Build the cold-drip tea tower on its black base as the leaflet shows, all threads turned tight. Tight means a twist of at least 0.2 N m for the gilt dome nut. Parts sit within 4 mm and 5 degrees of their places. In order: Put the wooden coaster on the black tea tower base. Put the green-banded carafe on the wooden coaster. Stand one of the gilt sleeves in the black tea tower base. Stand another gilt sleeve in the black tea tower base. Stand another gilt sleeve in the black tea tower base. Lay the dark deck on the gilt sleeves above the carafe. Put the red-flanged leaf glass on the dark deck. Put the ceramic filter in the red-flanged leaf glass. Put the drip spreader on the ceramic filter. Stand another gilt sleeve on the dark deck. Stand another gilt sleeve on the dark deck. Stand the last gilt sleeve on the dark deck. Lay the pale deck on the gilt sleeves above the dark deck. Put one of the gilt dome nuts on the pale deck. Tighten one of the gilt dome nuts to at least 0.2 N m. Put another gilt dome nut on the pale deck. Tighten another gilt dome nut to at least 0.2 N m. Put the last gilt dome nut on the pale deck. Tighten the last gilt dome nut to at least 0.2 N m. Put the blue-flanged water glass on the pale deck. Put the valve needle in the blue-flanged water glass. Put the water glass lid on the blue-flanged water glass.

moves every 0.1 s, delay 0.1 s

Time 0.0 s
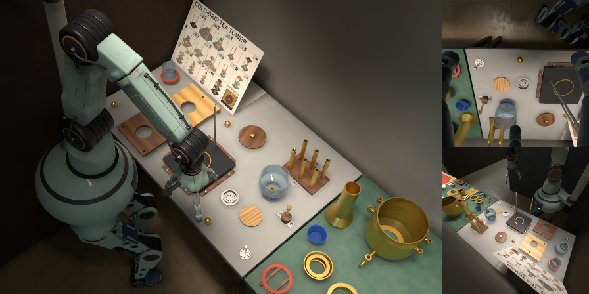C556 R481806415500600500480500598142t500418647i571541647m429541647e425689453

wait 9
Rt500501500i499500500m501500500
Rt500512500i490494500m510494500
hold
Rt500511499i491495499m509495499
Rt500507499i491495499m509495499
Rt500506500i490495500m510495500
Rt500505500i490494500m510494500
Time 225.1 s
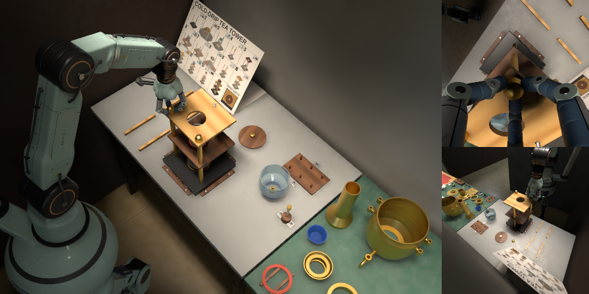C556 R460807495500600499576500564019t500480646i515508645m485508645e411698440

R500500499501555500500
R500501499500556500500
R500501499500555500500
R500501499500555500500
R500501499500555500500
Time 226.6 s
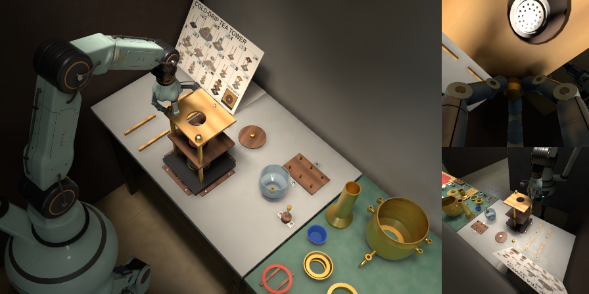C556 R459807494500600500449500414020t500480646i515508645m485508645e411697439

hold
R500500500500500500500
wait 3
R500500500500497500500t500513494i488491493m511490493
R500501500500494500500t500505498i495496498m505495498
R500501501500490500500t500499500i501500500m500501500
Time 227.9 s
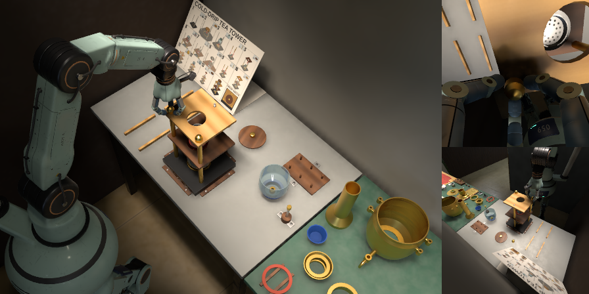C556 R459807494500600500521500402029t500475646i519510646m481510646e411697439

R500500501500442500500t500499500i503502500m497502500
R501500501500441500500m497502501
R501500500500441500500i502501501m498502501
R500500500500443500500
R500499500500443500500
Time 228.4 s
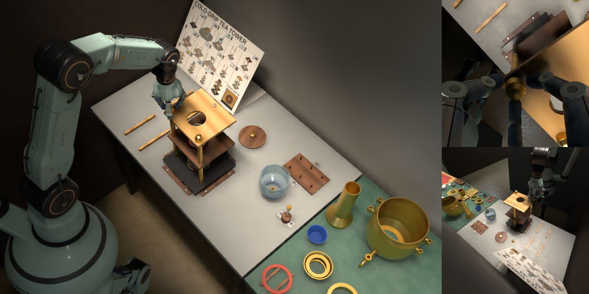C556 R459807494500600500597500475035t500474646i522512647m478513646e411697439

R500499500500442500500
R500500500500441500500i500501500
R500500501500442500500
R500500501500442500500
R500500500500442500500
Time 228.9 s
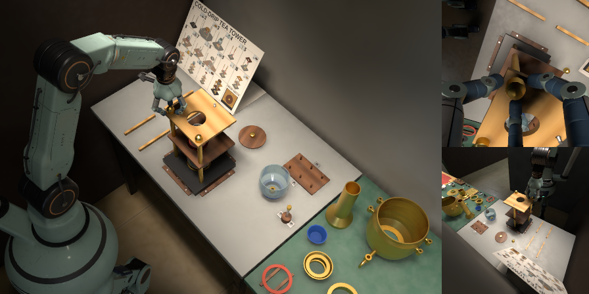C556 R459806495500600500566500575035t500474646i522513647m478513646e411697439

R500500500500442500500
R500500500500442499500
R500500500500442499500
R500500500499442500500
R500500500499442500500
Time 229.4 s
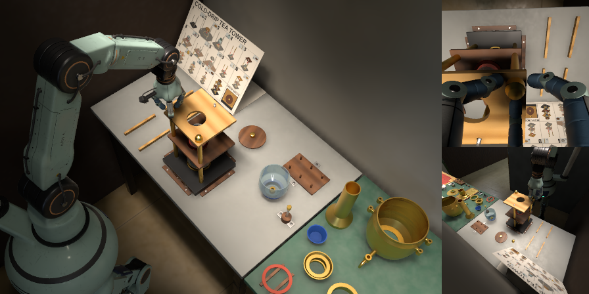C556 R459806494500600500463500593035t500474646i522513647m478513646e411698439

R500500500500442500500
R500500500500442500500
R500500500500442500500
R500500500500442500500
R500500500500441500500
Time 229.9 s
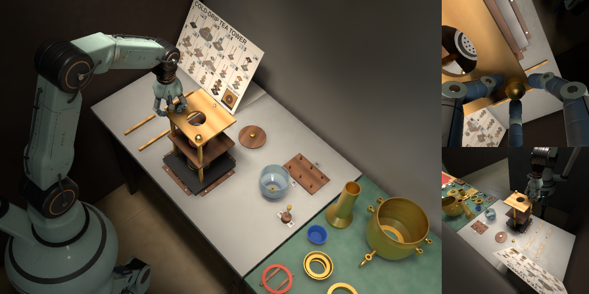C556 R459806495500600500400500509035t500474646i522513647m478513646e411698439

R500500500500442500500
R500500500500447500500
R500499500501467500500
R500500500501489500500
hold
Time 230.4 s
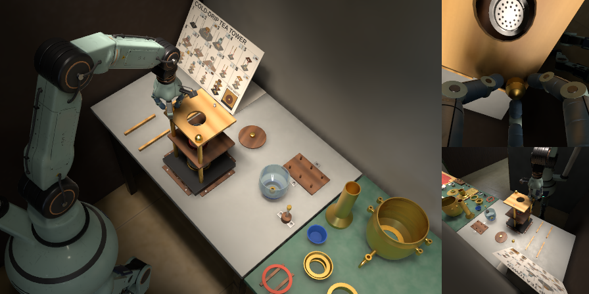C556 R459806495500600500421500439035t500474646i522513647m478513646e411697439

R500500500
Rt500504501i495497500m504497500
R500500500500503500500
R500500500500506500500t500504500i495497500
R500500500500509500500t500505500i496497500m504498500
R500500500500514500500t500505498i495496497m505497498
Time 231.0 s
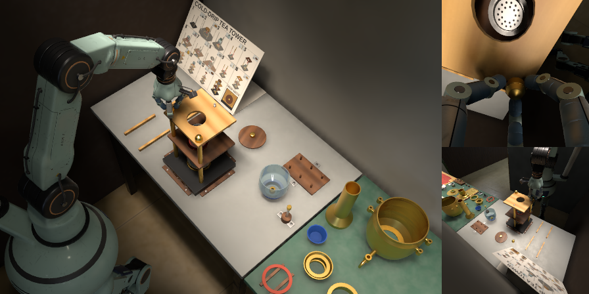C556 R459806495500600500417500444026t500478647i518511647m482510646e411697439

R500500500500526500500t500509496i488493494m511494495
R500500500500539500500t500510495i486493492m512493493
R500500500500547500500
R500500500500553500500i486494493m512492493
R500499500500555500500t500510495i484494492m514491492
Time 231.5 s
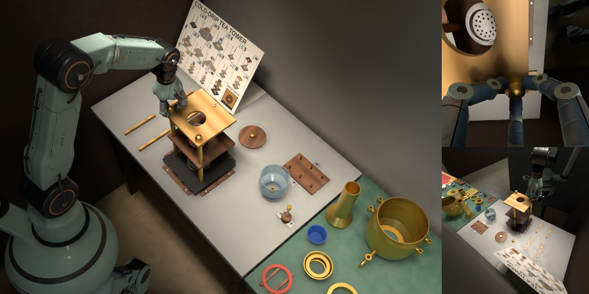C556 R459807494500600500400500507020t500482645i516508646m484510646e411697439

R500499501500555500500t500512495i482493491m515490491
R500499501500555500500t500512494i481493490m516489490
R500499501500555500500
R500499501500554500500
R500499500500555500500
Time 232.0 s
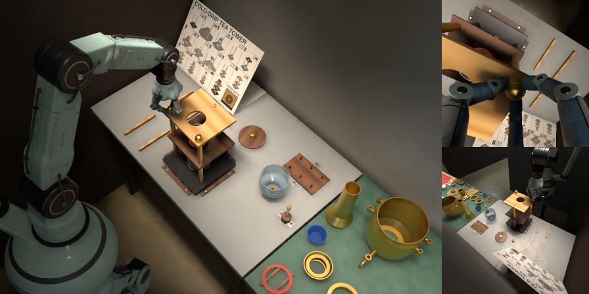C556 R459807494501600500456501590020t500482645i516508646m484509645e411697439

R501499500501555500500
R501499500501555500500
R501499500500555501500
R501499500500556501500
R501499500500556500500
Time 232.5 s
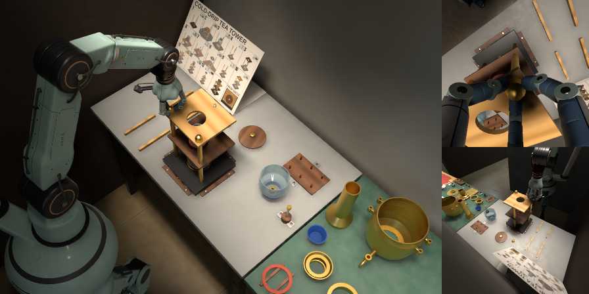C556 R459807494500600499554501584020t500482645i516508646m484509645e411698439

R500499500500555499500i481494490
R501499500500554500500
R501499500501555500500
R500499499501555500500
R500499499500555500500
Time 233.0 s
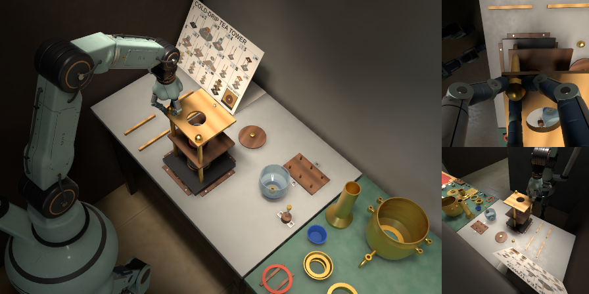C556 R459807495500600500600500495020t500482645i516508646m484509645e411697439

R500499499500554500500
R500499499500554500500
R500499499500554500500
R500499499500555500500i481495490m516489490
R500499499500556500500
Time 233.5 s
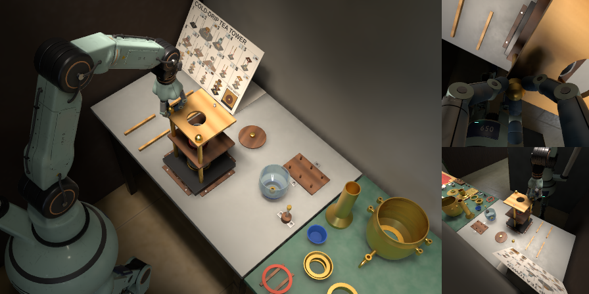C556 R459807495500600500547500412020t500482645i516508646m484509645e411698439

R499499500500555500500
R499499500500554500500
R499499500500551500500
R499499500500532500500
hold
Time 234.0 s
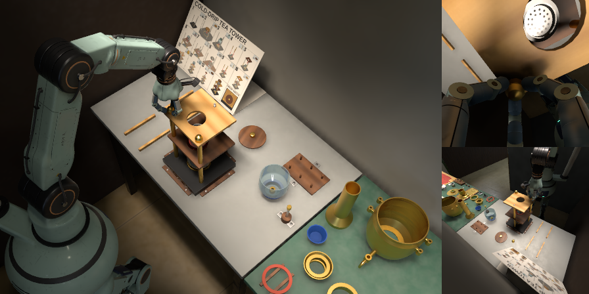C556 R459807494500600500453500412020t500482645i515509646m484509645e411698439

hold
R499499500500500500500
hold
R499499500500499500500t500509496i486495493m513492493
R499499500500497500500t500503499i495499498m505497498
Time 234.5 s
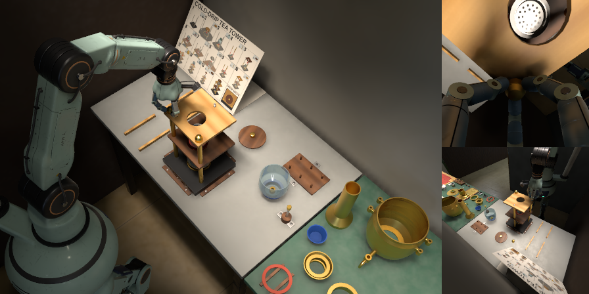C556 R459807494500600500449500414020t500482645i515509646m484509645e411698439

R499499500500494500500t500499500i501501500m499501500
R499499500500490500500t500497500i503502500m497502500
R499500500500483500500t500496500i504502500m496502500
R500500500500467500500m497502500
R500500500500450500500
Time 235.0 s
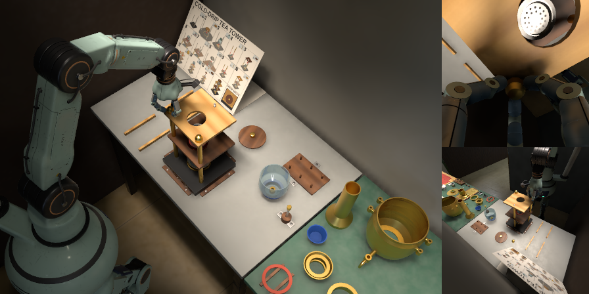C556 R459807494500600500470500405028t500478646i518511646m480510646e411697439

R500500500500443500500t500498500i503501500m499501500
R500500500500442500500t500498500i502501500m499501500
R500500500500442500500t500497501i502501501m499501501
R500500500500442500500m499501501
R500500500500442500500
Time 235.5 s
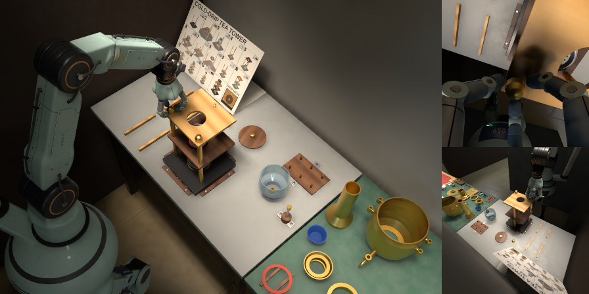C556 R459807494500600500569500428034t500475646i522512646m478512646e411698439

R500500500500442500500i501501500
R500500500500442500500
R500500500500442500500
R500500500500443500500
R500500500500442500500
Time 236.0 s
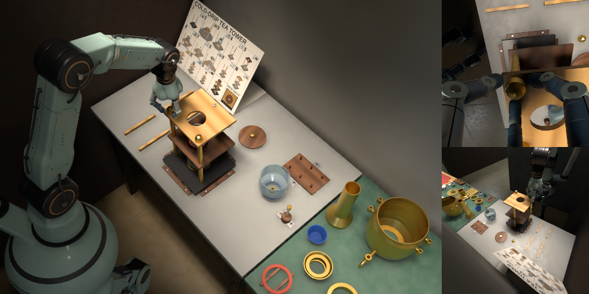C556 R459807494500600500596500529036t500474647i523513647m478513647e411697439

R500500500500442500500
R500500500500442500500
R500500500500442500500
R500500500500442499500
R500500500500442499500
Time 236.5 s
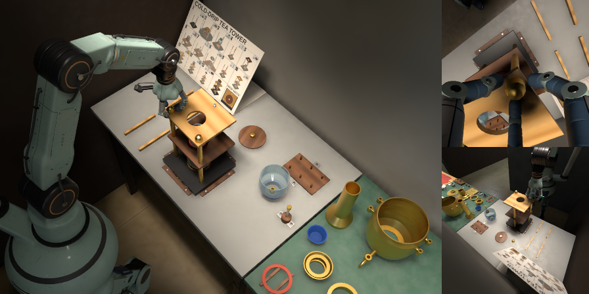C556 R459807494500600500517500598036t500474647i523513647m478513647e411697439

R500500500499442500500
R500500500499442500500
R500500500500441500500
R500500500500442500500
R500500500500442500500
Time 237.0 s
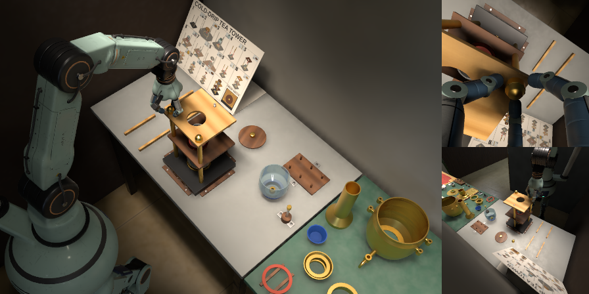C556 R459807494500600500420500560036t500474647i523513647m478513647e411697439

R500500500500442500500
R500500500500442500500
R500500500500442500500
R500500500500446500500
R500500500500466500500
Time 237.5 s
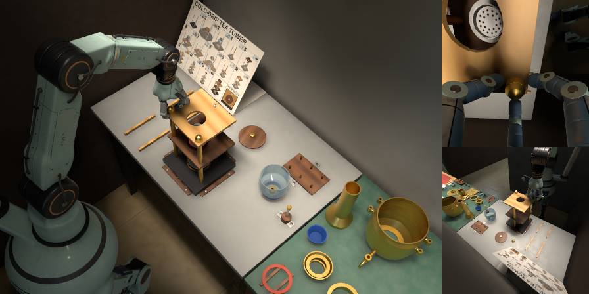C556 R459807494500600500410500456036t500474647i523513647m478513647e411698439

hold
R500500500500498500500
hold
hold
R500500500500503499500t500505500i496497500m505498500
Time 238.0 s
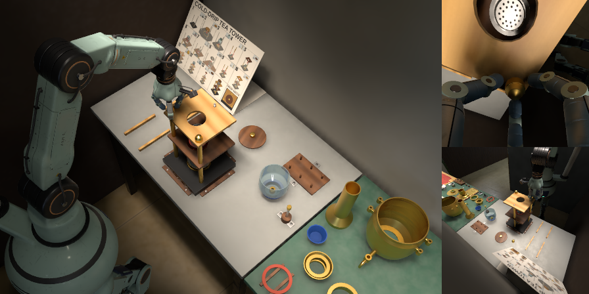C556 R459807494500600500421500439036t500474647i523513647m478513647e411698439

R500500500500506499500
R500500500501510500500t500505500i496497500m505497500
R500500500501514500500t500504500i495497500m504498500
R500500500500526500500t500503499i496498499m504498499
R500500500500539500500t500507497i491495496m509495495
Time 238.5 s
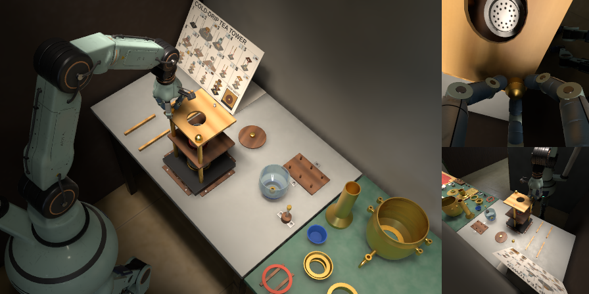C556 R459807495501600500410501455024t500480647i518510647m483510647e411697439

R500500500500548501500t500509496i490495495m511493494
R500500500500552501500t500509496i488495494m511492494
R500500500500555500500t500511495i486495493m513491493
R500500501500556500500t500512494i484494491m515489491
R500499501500555500500t500513494i482493491m516488490
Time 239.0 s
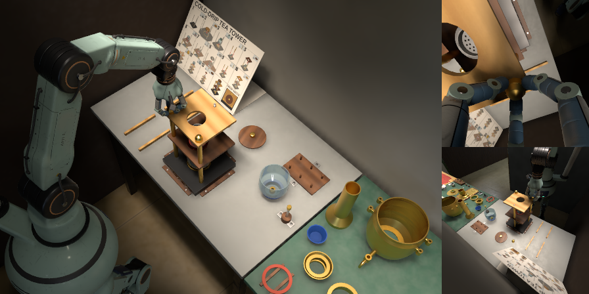C556 R459807494500600500412500547020t500482646i517508646m485510646e411698439

R500499500500555500500
R500499501500555500500
R501499501501554500500
R501500500501554500500
R501500500500554500500
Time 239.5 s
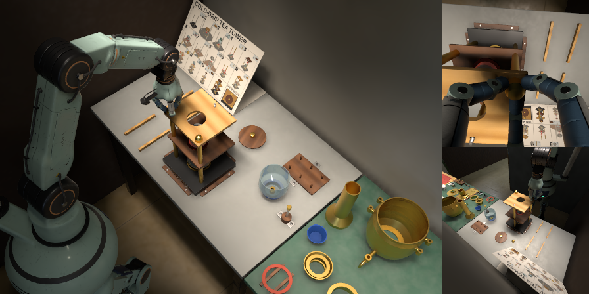C556 R459807494501600500495500600020t500482646i516508646m485509646e411697439

R501499500500555501500
R501499500501555500500
R501500500501555500500
R501500500500555500500i482495491m516488490
R501499500500555500500
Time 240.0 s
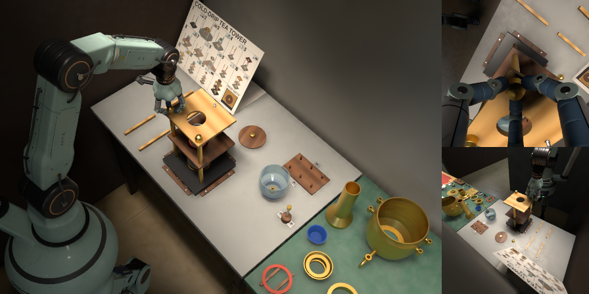C556 R459807495500600500584500555020t500482646i516508646m485509646e411698439

R501499500500555500500
R501500499501554500500
R501500499501554500500
R500499499500555500500
R500499499500555500500
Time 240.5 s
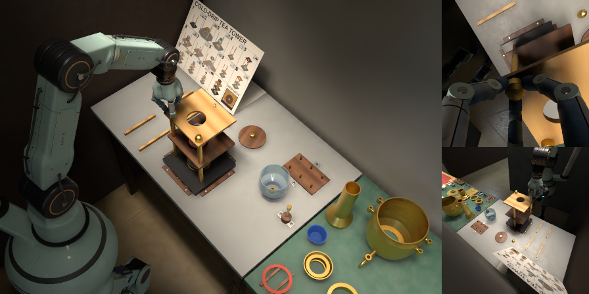C556 R459807495500600500589500455020t500482646i516508646m484509646e411698439

R500500499500555500500
R500500499500554500500
R500499499500554500500
R500499500500555500500
R500500500500555500500
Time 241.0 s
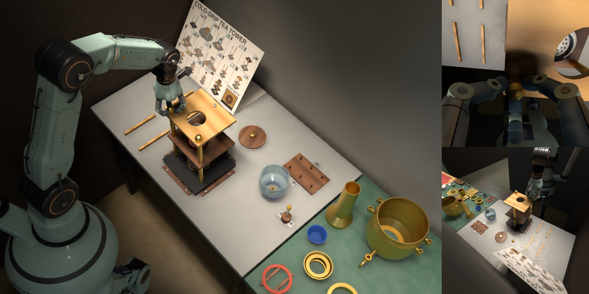C556 R459807495500600500507500400020t500482646i516508646m484509646e411698439

R500500500500551500500
R499499500500532500500
hold
Rt500511495i485497493m513489492
Rt500509496i487498494m512490493
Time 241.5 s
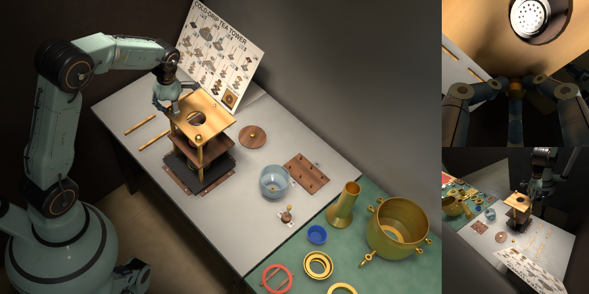C556 R459807494500600500450500414020t500482646i516508646m484509646e411698439

Rt500506497i491498496m508493495
R500500500500498500500t500502499i497499499m503498499
R500500500500495500500t500499500i501500500m500501500
R499500500500490500500t500497500i503501500m498502500
R499500500500483500500t500496500i504502500m496502500
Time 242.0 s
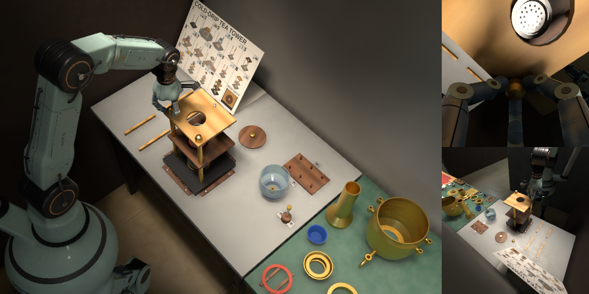C556 R459807494500600500455500411023t500480646i517509646m483510646e411698439

R500500500500467500500t500497500
R500500500500451500500
R500500500500444500500t500498500i502501500m498501500
R500500500500442500500i502501500
R500500500500442500500t500498500i502501500m499501500
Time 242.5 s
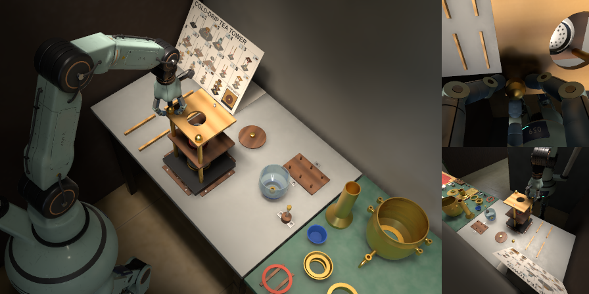C556 R459807495500600500532500405031t500476646i521511646m479512646e411698439

R500500500500443500500
R500500500500442500500
R500500500500441500500
R500500500500442500500i500501500
R501500500500443500500
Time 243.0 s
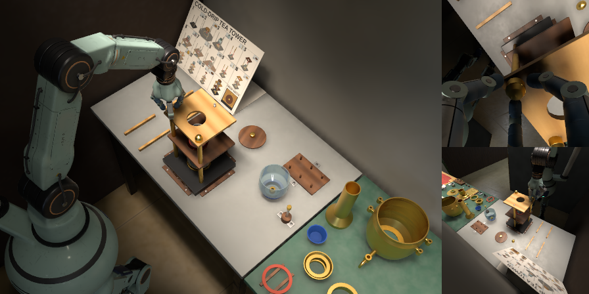C556 R459807495500600500599500486034t500475646i522512646m478512646e411698439

R501500500500443500500
R500500500500443500500
R500500500500442500500
R500500500500442499500
R500500500500442499500
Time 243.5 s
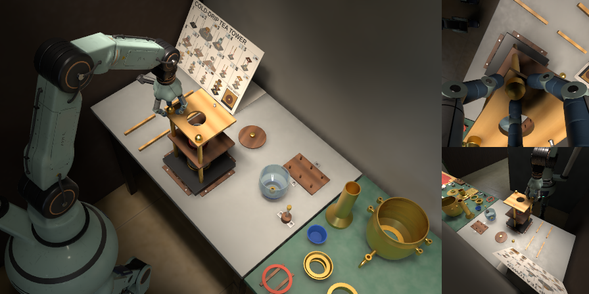C556 R459807494500600500558500582034t500475646i522513646m478512646e411698439

R499500500499442500500
R500500500499442500500
R500500500500442500500
R500500500500443500500
R500500500500442500500
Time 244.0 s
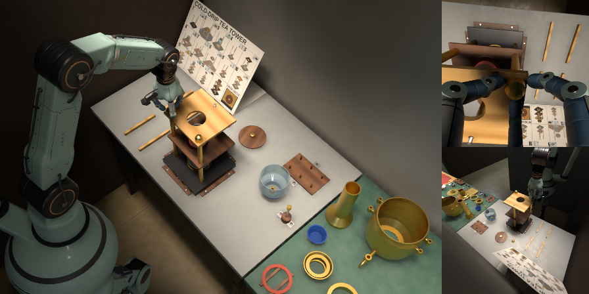C556 R459807494500600500453500588034t500475646i522513646m478512646e411698439

R500500500500442500500
R500500500500442499500
R500500500500442499500
R500500500499442500500
R500500500499442500500
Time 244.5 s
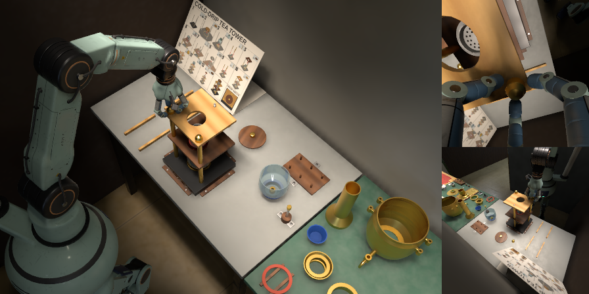C556 R459807494500600500400500498034t500475646i522513646m478512646e411698439

R500500500500446500500
R500500500501466500500
R500500500500489500500
hold
hold
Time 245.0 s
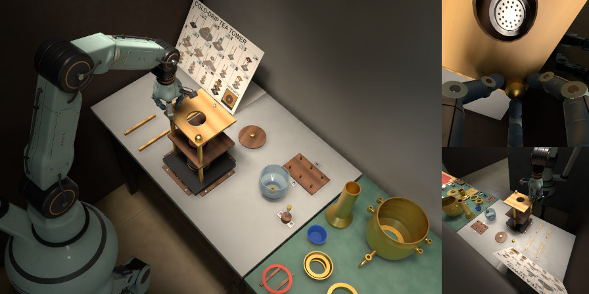C556 R459807494500600500421500439034t500475646i522513646m478512646e411698440

R500500500501503500500t500504500i497498500m504498500
R500500500501506500500
R500500500500510500500m504498500
R500500500500514500500t500504500i497498500m504498500
R500500500500526500500i497498500
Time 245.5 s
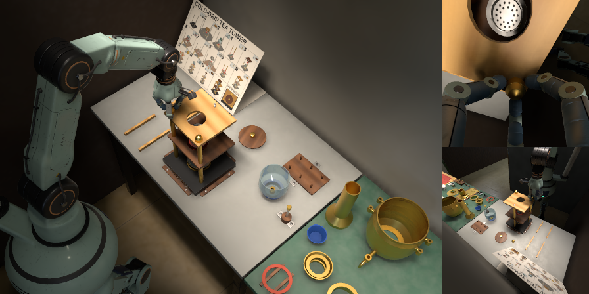C556 R459807495500600500414500449027t500479646i519511646m482511647e411698439

R500500500500539500500i497498500
R500500500500548500500t500503498i496498498m505497497
R500500500500552500500t500508496i489494494m512492493
R500500500500555500500t500513494i482491490m518488489
R500500500500555501500t500513494
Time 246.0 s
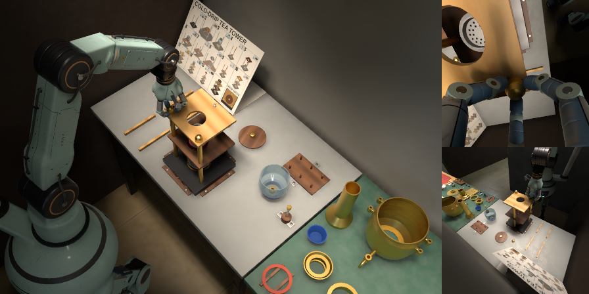C556 R459807495501600500404501528021t500481645i517509645m485510646e411698439

R501499500500554501500m516488490
R501499500500554500500i485492492
R500499500500554500500
R500499500501555500500m515487490
R501500499501555500500
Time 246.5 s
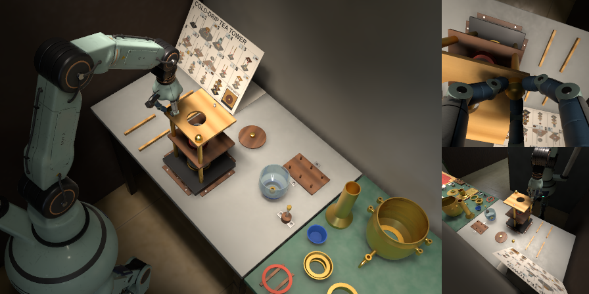C556 R459807495500600500475500597020t500482645i516509645m486510646e411698439

R500499499500555500500
R500499500500555501500
R500500500500554501500
R500499499500555500500
R500499499500554500500
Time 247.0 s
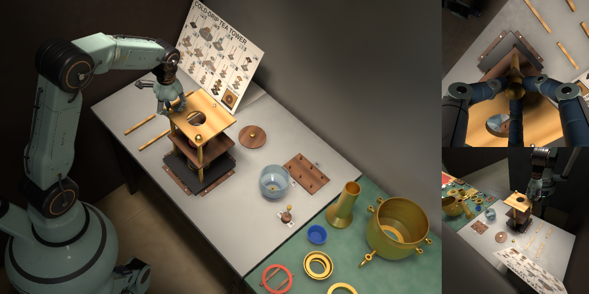C556 R459807495500600500571500571020t500482645i516509645m485510646e411698440

R500500500501555500500
R500499500501556500500
R500499500500555500500m514487490
R500500500500554500500
R500500500500555500500
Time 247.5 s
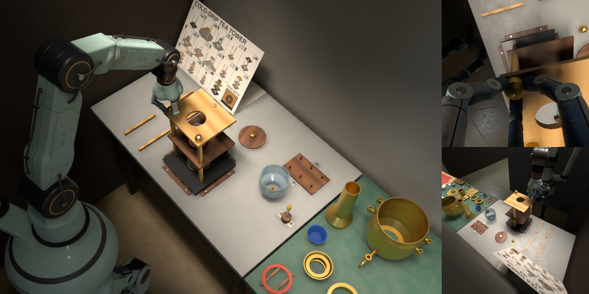C556 R459807494500600500597500475020t500482645i515509645m485509646e411698439

R500499500500554500500
R500499500500554500500
R500500500500555500500
R500500500500555500500
R500499500500554500500
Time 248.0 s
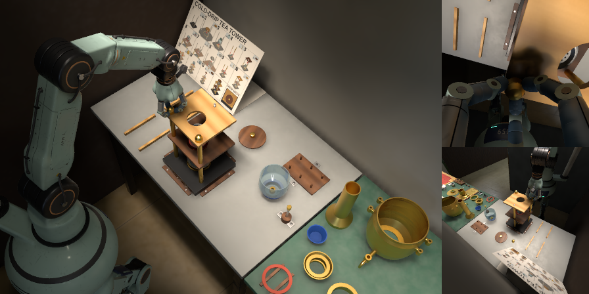C556 R459807494500600500527500404020t500482645i515509645m485509646e411698440

R500499500500555500500
R500500500500551500500
R500500500500532500500
hold
R500499500500502499500t500510495i489493494m512488492
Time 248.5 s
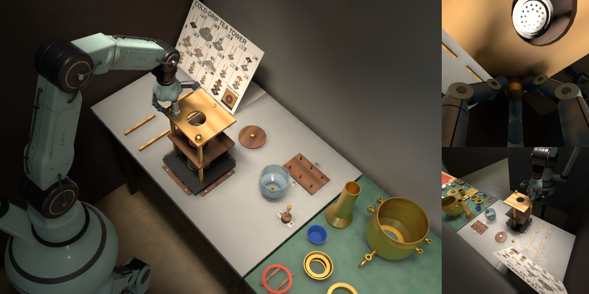C556 R459807494500600500450500413020t500482645i515509645m485509646e411698439

Rt500508496i492494496m509489494
hold
Rt500507497i494496497m507492496
R501500501500498501500t500503499i498499499m503498499
R501500501500495500500t500499500i501501500m499501500
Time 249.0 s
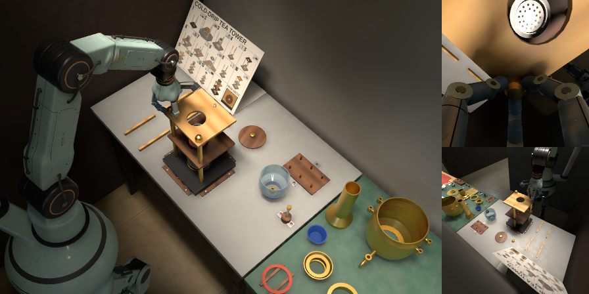C556 R459807494501600500450500413021t500481646i516509645m484509646e411698439

R500500501500490500500t500497500i503501500m498502500
R500500500500483500500t500495500i504501500m497502500
R500500500500467500500
R500500500500452500500t500498500i502501500m497502500
R500500500499446500500t500499501i502501501m497501500
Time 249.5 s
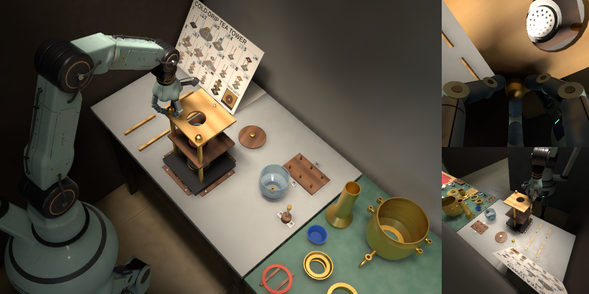C556 R459807495500600500489500401030t500476646i519511646m481511646e411698439

R500500500500444499500t500499501i502501501m497501500
R500500500500444500500t500498501i502501501m498501500
R500500499500444500500i502501500
R500500500500443500500
R500500500500444500500
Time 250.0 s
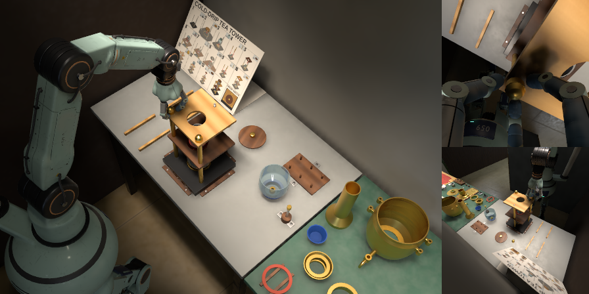C556 R459807494500600500581500442035t500474647i522512646m478513646e411698439

R500500500500444500500
R500500500500443500500
R500500500500443499500
R500500500500443499500
R500500500499444500500
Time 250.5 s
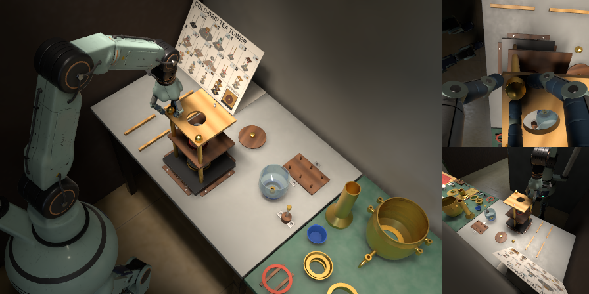C556 R459807494501600501590499544036t500474647i522513646m478513646e411697439

R500500500499444500500
R500500500500444500500
R500500500500444500500
R500500500500444500500
R500500500500443499500
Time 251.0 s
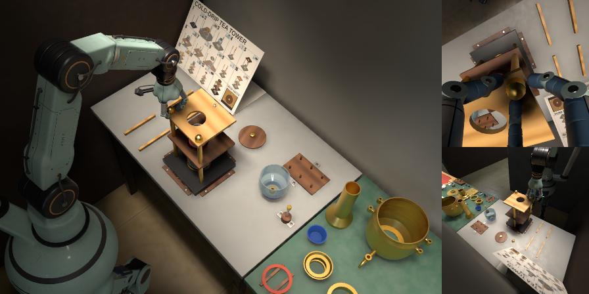C556 R459807494500600500515500599036t500474647i522513646m478513646e411698439

R500500500500444499500
R500500500499444500500
R500500500499444500500
R500500500500443499500
R500500500500444499500
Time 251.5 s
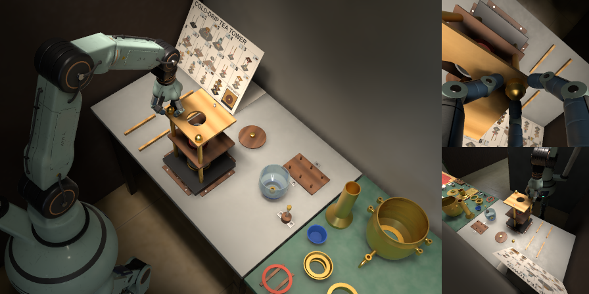C556 R459807494500600500420500561036t500474647i522513646m478513646e411698439

R500500500500443500500
R500500500500443500500
R500500500500448500500
R500500500500467500500
hold
